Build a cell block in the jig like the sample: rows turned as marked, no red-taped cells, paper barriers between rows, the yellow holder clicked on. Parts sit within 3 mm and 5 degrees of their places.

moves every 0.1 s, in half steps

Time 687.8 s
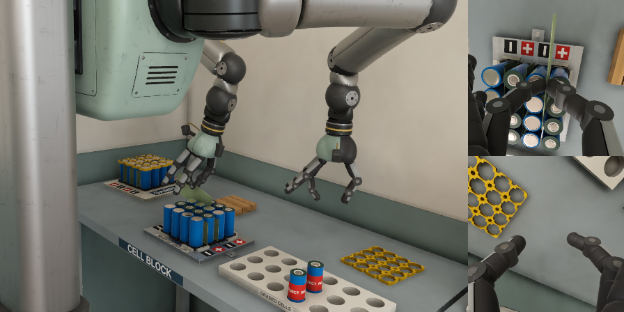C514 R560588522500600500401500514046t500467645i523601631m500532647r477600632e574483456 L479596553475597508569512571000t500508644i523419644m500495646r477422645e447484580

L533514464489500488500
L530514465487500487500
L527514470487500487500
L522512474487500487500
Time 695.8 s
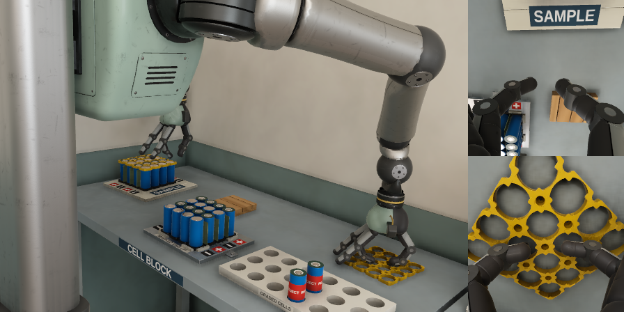C514 R591625511501600500401501513030t500475629i523600632m500523630r477602629e572505455 L460589605500600500572500570020t500520645i523398629m500482646r477402633e397480590

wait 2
Rt500503500i500503497m500497500
Rt500505500m500495500
hold
Rt500504500i500503497m500495500
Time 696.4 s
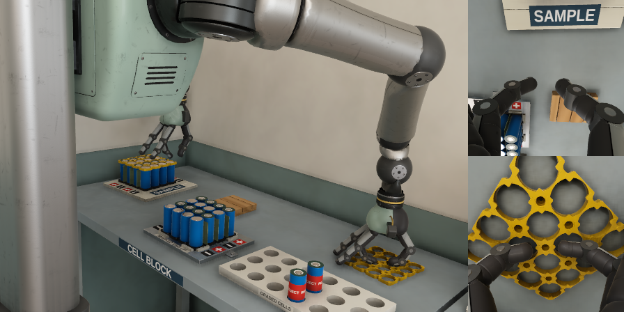C514 R592625511501600500401501513024t500478629i523600632m500519630r477602629e572505455 L460589605500600500572500570020t500520645i523398629m500482646r477402633e397480590

Rt500498500m500495500
Rt500501499i500503498m500496498r500499501
Rt500502499i500501499m500496498r500497503
Rt500504499m500496498r500495504
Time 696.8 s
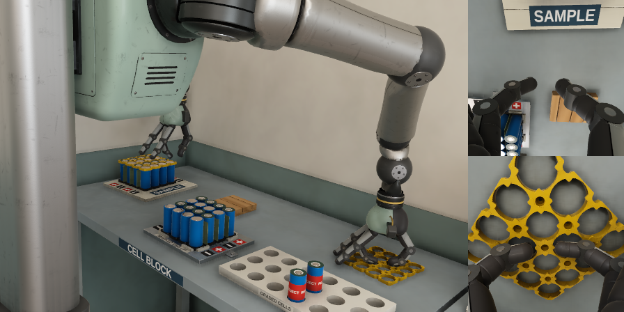C514 R591625511501600500401501513022t500477628i523600631m500517630r477601630e572505455 L460589605500600500572500570020t500520645i523398629m500482646r477402633e397480590

Ri500498501r500496503
Rt500504499i500497503
R499498497i500496503m500496499r500498502
R499494497
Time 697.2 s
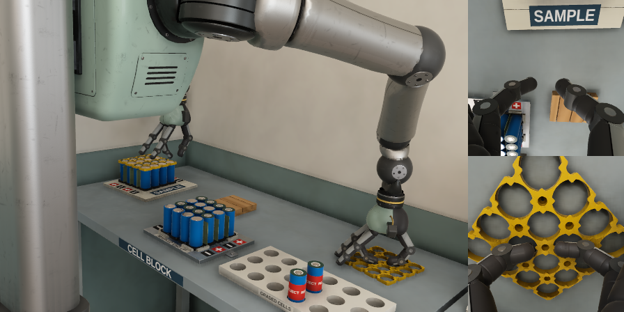C514 R591625511500600500401500513019t500479628i523597634m500516630r477598633e572505455 L460589605500600500572500570020t500520645i523398629m500482646r477402633e397480590

R499490497
R499486497t500503499m500497499r500501499
R498482499m500496499
R498478499
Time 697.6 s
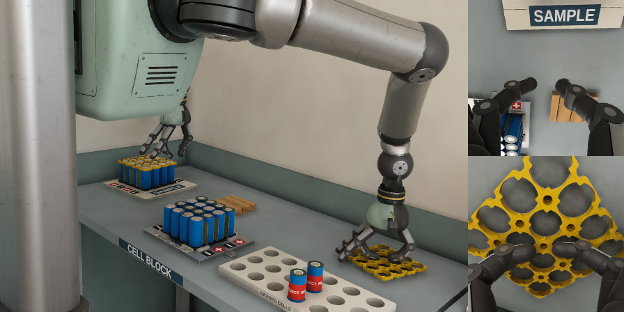C514 R591623511500600500401500513015t500481628i523596635m500514629r477597634e573503454 L460589605500600500572500570020t500520645i523398629m500482646r477402633e397480590

R498480499t500503500r500499500
Rm500496498r500498501
Rt500504499
Rm500495498r500499501
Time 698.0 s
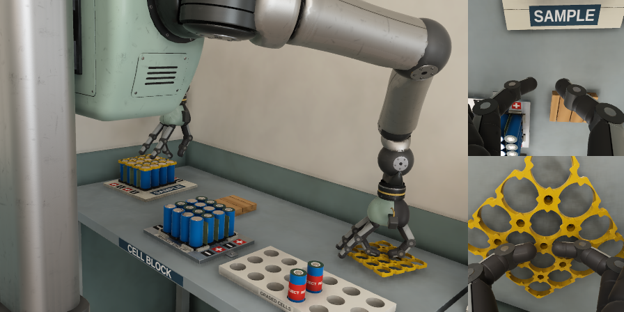C514 R591620511500600500401500513015t500481629i523596635m500514630r477597634e574502454 L460589605500600500572500570020t500520645i523398629m500482646r477402633e397480590

hold
R498486496i500499501r500498502
R498464496
R498436499e508460491
